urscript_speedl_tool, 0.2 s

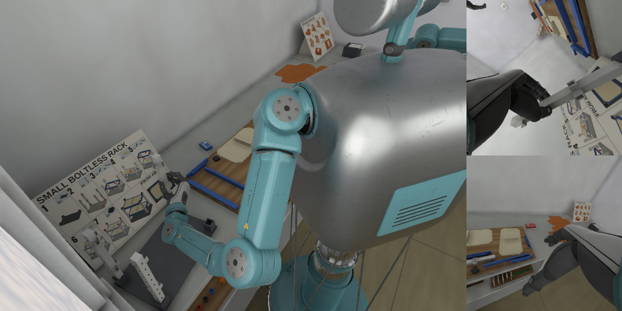R 495 481 984, -40 92 -4, -13 -2 99, 96, tips 15 -12 123, 21 106 124, 4 106 125. L -271 644 623, -76 6 65, -64 16 -75, 15, tips 11 -35 123, 21 -63 128, 4 -66 129. Base. Camera 835, -4 65 76, 100 6 0

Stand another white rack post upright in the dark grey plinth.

speedl(in_tool([0.000, 0.000, 0.000, 0.00, 0.00, 0.00]), a=5) # right
rq_move(0) # right
set_thumb([0.000, 0.000, 0.000]) # right
set_index([0.000, 0.000, 0.000]) # right
set_middle([0.000, 0.000, 0.000]) # right
speedl(in_tool([0.062, 0.012, 0.004, 0.00, 0.00, 0.00]), a=5) # left
rq_move(255) # left
set_thumb([0.000, 0.000, 0.000]) # left
set_index([0.000, 0.000, 0.000]) # left
set_middle([0.000, 0.000, 0.000]) # left
set_base([0.000, 0.000, 0.00])
